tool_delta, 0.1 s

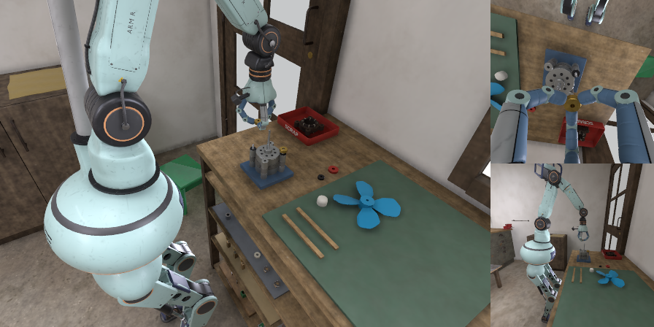R 46 488 780, 1 100 0, -25 0 97, 19, tips 0 -17 131, 16 9 131, -15 8 132. Base. Camera 666, 1 63 77, 100 -1 0

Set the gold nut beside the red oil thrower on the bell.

R513503530500501497485t500505498i493496495m507497496 B500500500
